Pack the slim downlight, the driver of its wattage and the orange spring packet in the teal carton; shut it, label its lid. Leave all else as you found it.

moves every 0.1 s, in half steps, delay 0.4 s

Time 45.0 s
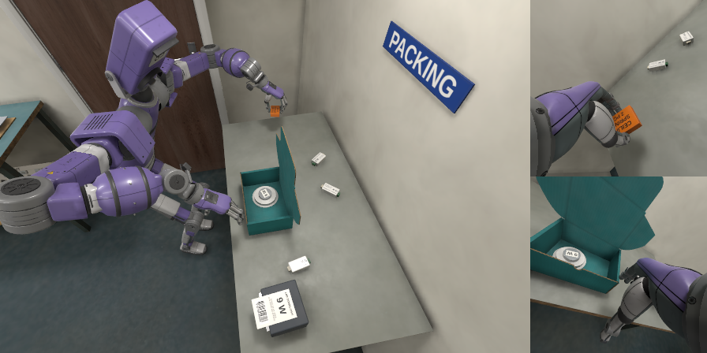C552 R458672352500600500600500491096t515488623i521606624m504606625r487607622e373597317 L505673494500600500400500509038t515481624i521428626m504428626r488428622e429633551

B497475509
B497473510
B497471511
B497468512
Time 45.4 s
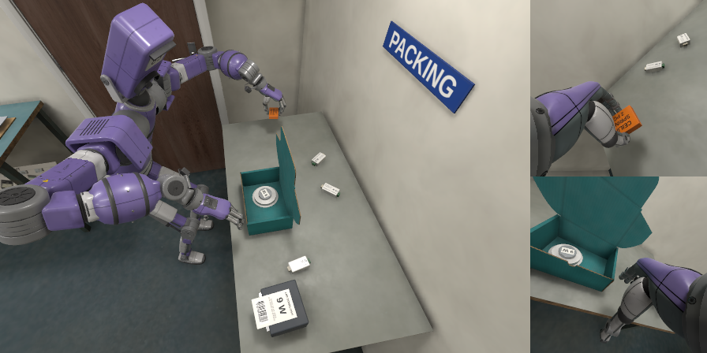C552 R458672346500600500600500493096t515488623i521606624m504606625r487607622e374597309 L503673489500600500400500507038t515481624i521428626m504428626r488428622e425633544

B496465513
B496463513
B496461514
B497461514
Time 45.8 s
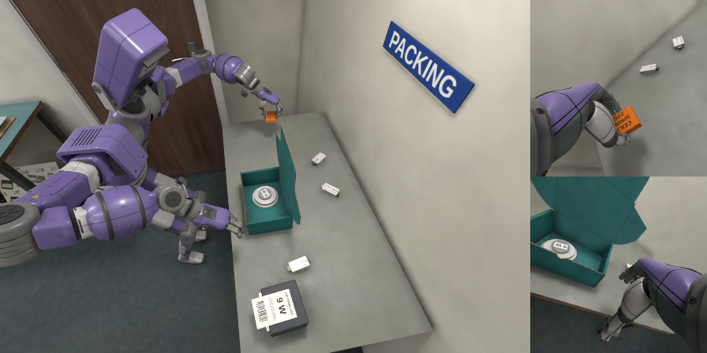C552 R459672338500600500600500496096t515488623i521606624m504606625r487607622e376597298 L499673481500600500400500504038t515481624i521428626m504428626r488428622e420633534

B496460514
B496459515
B496458515
B496458515
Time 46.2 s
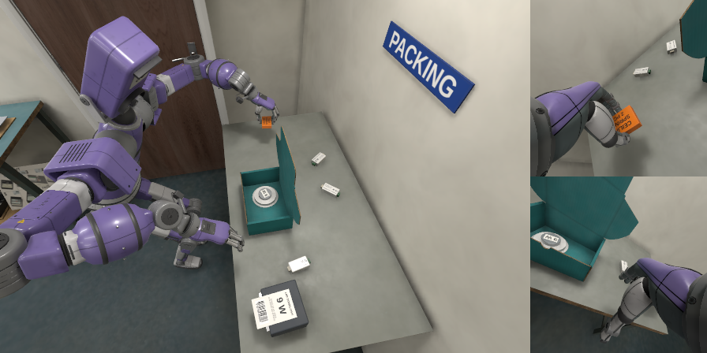C552 R460672326500600500600500500096t515488623i521606624m504606625r487607622e378597284 L494673471500600500400500500038t515481624i521428626m504428626r488428622e413633521

B496458515
B496459515
B496460515
B496461514
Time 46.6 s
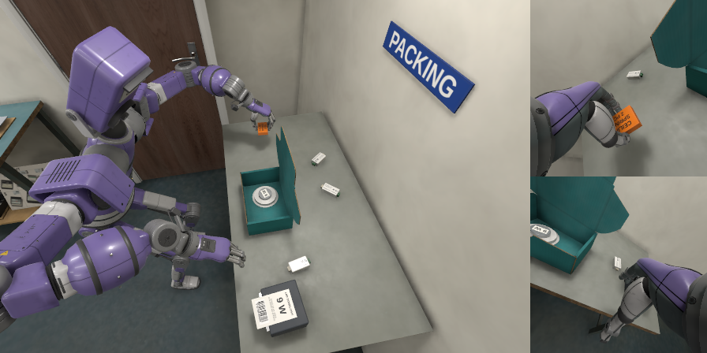C552 R461672313500600500600500504096t515488623i521606624m504606625r487607622e382597267 L490673460500600500400500496038t515481624i521428626m504428626r488428622e407633506

B496463514
B497464513
B497466512
B497468512
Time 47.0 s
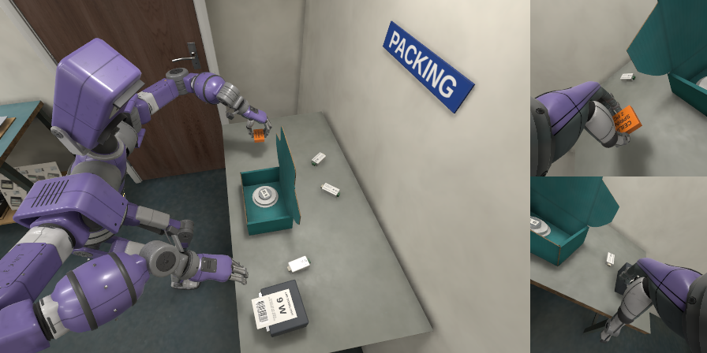C552 R463672301500600500600500508096t515488623i521606624m504606625r487607622e386597252 L486673449500600500400500491038t515481624i521428626m504428626r488428622e401633492

B497471511
B497474510
B497477508
B498479507
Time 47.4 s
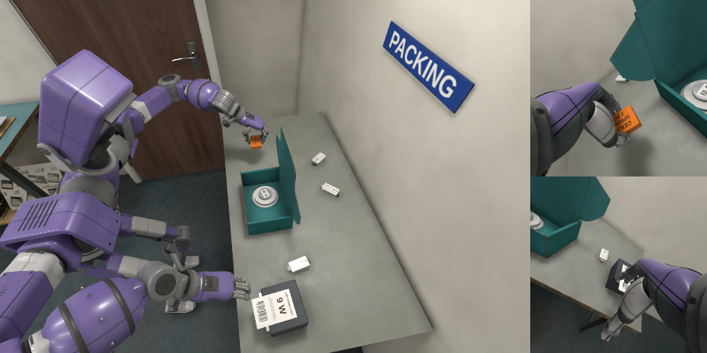C552 R466672291500600500599500512096t515488623i521606624m504606625r487607622e390597239 L483673439500600500401500488038t515481624i521428626m504428626r488428622e396633479

B498483506
B499486505
B499489504
B499493503
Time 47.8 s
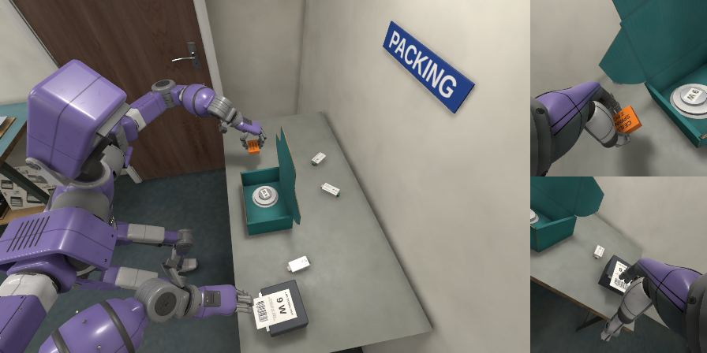C552 R467672284500600500599500514096t515488623i521606624m504606625r487607622e393597230 L481673432500600500401500485038t515481624i521428626m504428626r488428622e393633470

B499496502
hold
hold
hold
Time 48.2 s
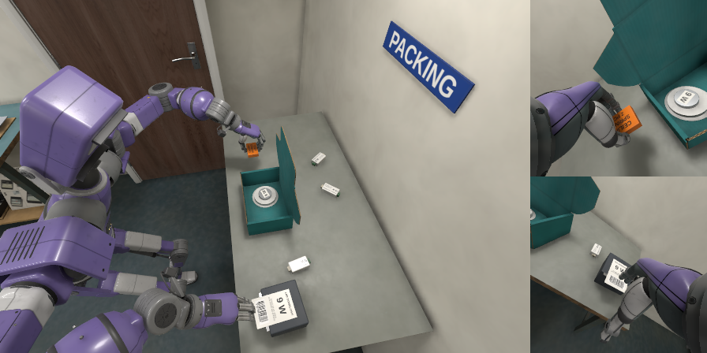C552 R469672280500600500599500515096t515488623i521606624m504606625r487607622e395597226 L480673429500600500401500484038t515481624i521428626m504428626r488428622e392633467

hold
hold
hold
R503500495e497506496
R509498491e497518492
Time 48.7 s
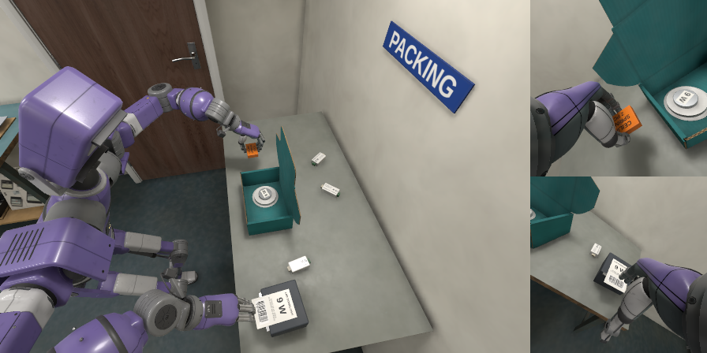C552 R469672280500600500599500516096t515488623i521606624m504606625r487607622e395597225 L480673429500600500401500484038t515481624i521428626m504428626r488428622e392633466

R512498486502500498500e492528489
R516498483e492538485
R520500483504498497500e491546483
R524500486504494497500e498558484
R527504490504490497500e502566486
R530506499504486497500e510572488
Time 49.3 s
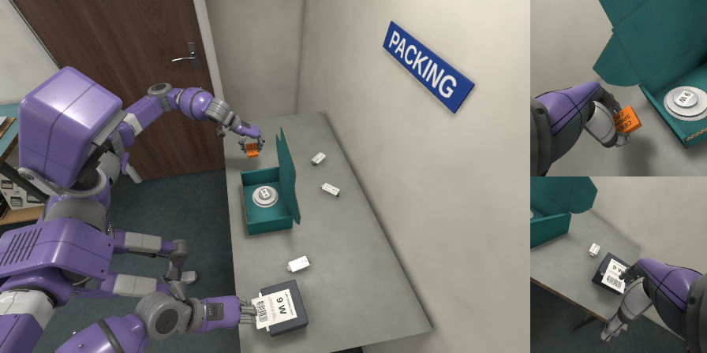C552 R470672278501600501599499516096t515488623i521606624m504606625r487607622e394602223 L480673429500600500401500484038t515481624i521428626m504428626r488428622e392633466

R534506509504482497500e523576494
R536506523504476499500e535572501
R538504537502470498500e548568509
R538500549499464496500e557560515
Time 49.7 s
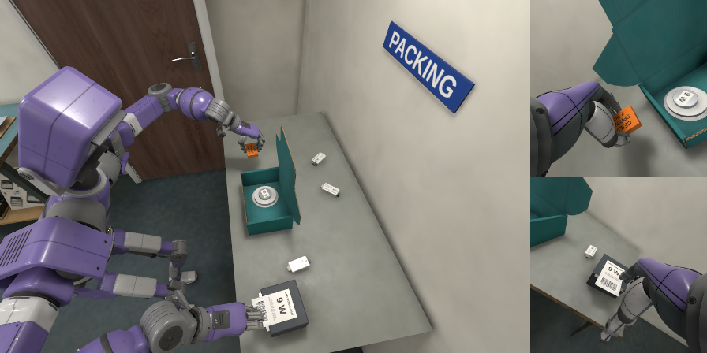C552 R475672276502600503598497519096t515488623i521606624m504606625r487607622e393611221 L480673429500600500401500484038t515481624i521428626m504428626r488428622e392633466

R540492561497460494500e569548524
R539486567495456495500e573534529 Lt500483497m501506498r499503499
R538480573493454493500e576524535
R536472573490454489500e577510541
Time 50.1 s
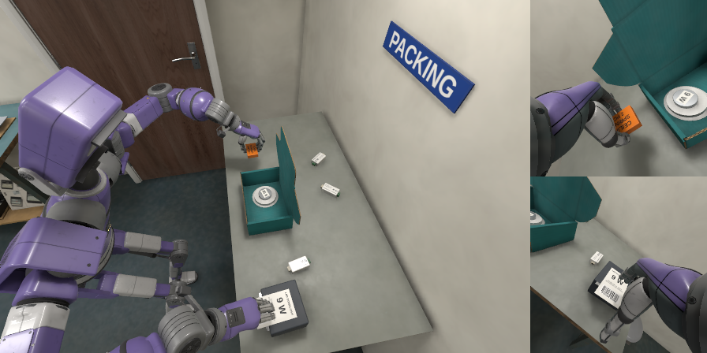C552 R483673281503600506592495538096t515488623i521606624m504606625r487607622e403629222 L480673429500600500401500484038t515481624i521428626m504428626r488428622e392633466

R529470570488456488500e571496541
R524468565486458488500e565488540
R521468557486462488500e557482538
R516470548486468490500e546480533
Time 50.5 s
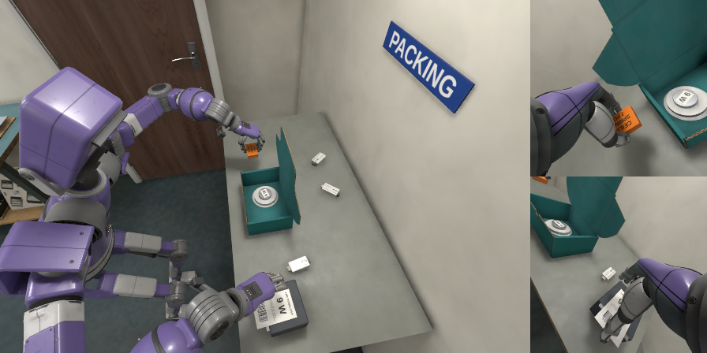C552 R491670295505600503576494565096t515488623i521606624m504606625r487607622e419634229 L480673429500600500401500484038t515482624i521428625m505428625r487429622e392633466

R512472541489472492500e537478529
R509478531491480493500e525480520
R507484519493486495500e516486514
R504492510495492497500e509492509
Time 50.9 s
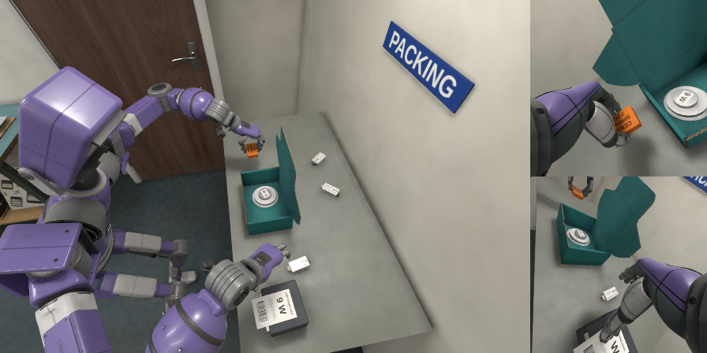C552 R496664308513599496553496585096t515488623i521606624m504606625r487607622e430631236 L480673429500600500401500484038t515482624i521428625m505428625r487429622e392633466

hold
R500500500
hold
hold
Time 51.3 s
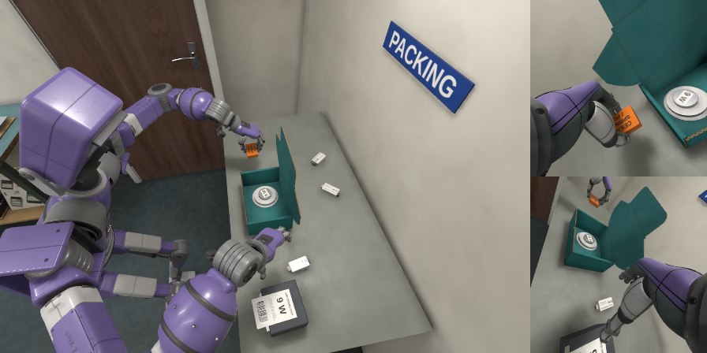C552 R498659313518598492541500591096t515488623i521606624m504606625r487607622e435628240 L480673429500600500401500484038t515482624i521428625m505428625r487429622e392633466

R506508501502494500500t500504501i500497501m500496500r500496500
R515518504502486500500t500509501i500491501m500490500r500491500
R525532506500474500500t500511501i500489501m500488500r500488500
R532542509500466500500t500513500i500488500m500488500r500488500
R536548511500462500500t500512500i500489500m500488500r500488500
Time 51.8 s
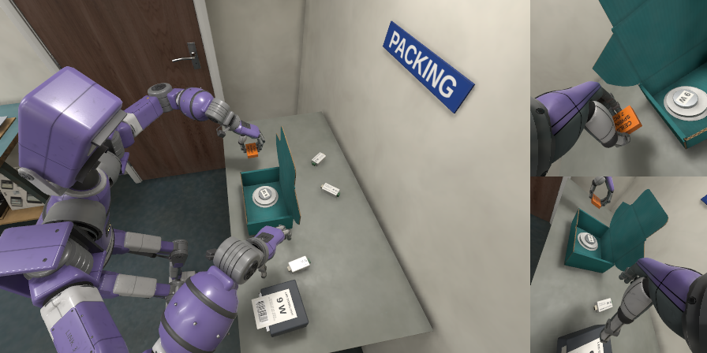C552 R498659313519598491540500591096t515488623i521606624m504606625r487607622e435628240 L480673429500600500401500484038t515482624i521428625m505428625r487429622e392633466

R538548510500462500500t500512500i500489500m500488500r500488500
R538548510500460500500t500509500i500495500m500497500r500493500
R538548510500460500500t500502500i500499500m500499500r500499500
R538548508500460500500t500501500i500499500m500499500r500499500
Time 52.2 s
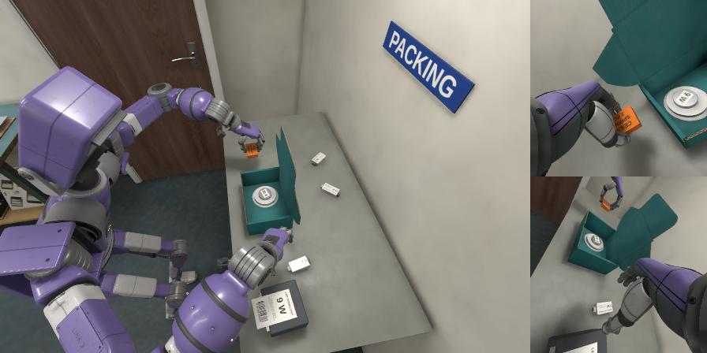C552 R504666315520598496522500598075t515502624i521592625m504592625r488593622e439632245 L480673429500600500401500484038t515482624i521428625m505428625r487429622e392633466

R538548508500460498500t500512499i500492499m500494499
R536546511500462498500t500501500i500498500m500498500
R534542509500466498500t500505500i500497500m500498500
R525530506500476500500t500494500i500503500m500501500
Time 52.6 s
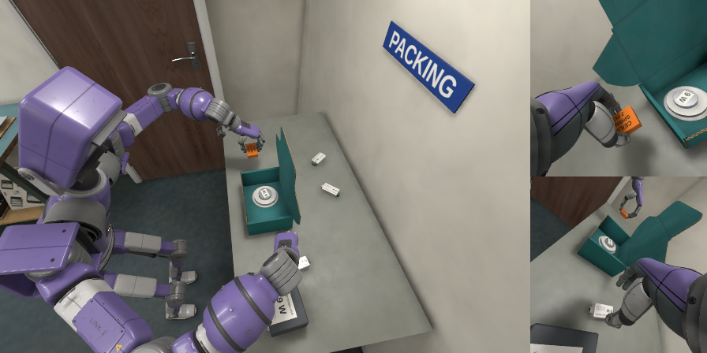C552 R512676317520598502494499600060t515511624i521585626m504586625r488585622e446637255 L480673429500600500401500484038t515482624i521428625m505428625r487429622e392633466

R517518503500486500500t500496500i500501500
R508506501498494498500
R502502500
hold
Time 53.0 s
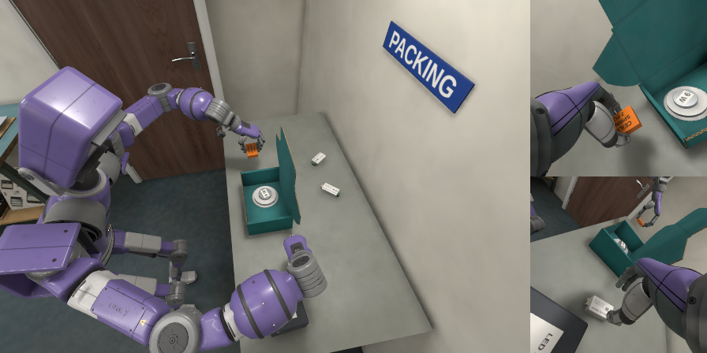C552 R519685319519598507469499595051t515516624i521581625m504582625r488583622e453640270 L480673429500600500401500484038t515482624i521428625m505428625r487429622e392633466

R500502498500500500500
hold
hold
R500520500t500503500i500497500m500498500r500497500
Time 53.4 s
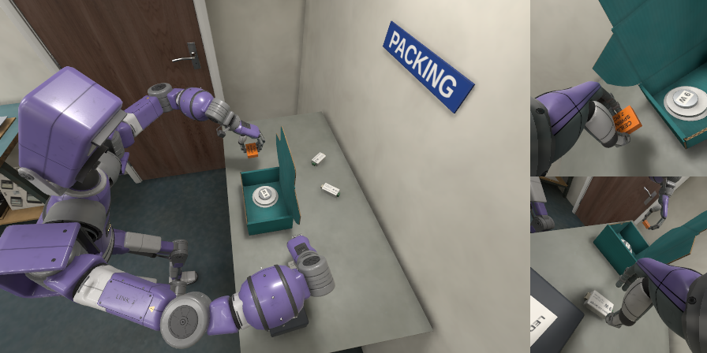C552 R520687320519598508465500594056t515512624i521582625m504583625r488583622e454639272 L480673429500600500401500484038t515482624i521428625m505428625r487429622e392633466

R500540500i500498500m500499500
R500558500t500509500i500495500m500498500r500497500
R500562500t500501500i500499500m500500501e500520510
R500554500t500506500i500496500m500498500
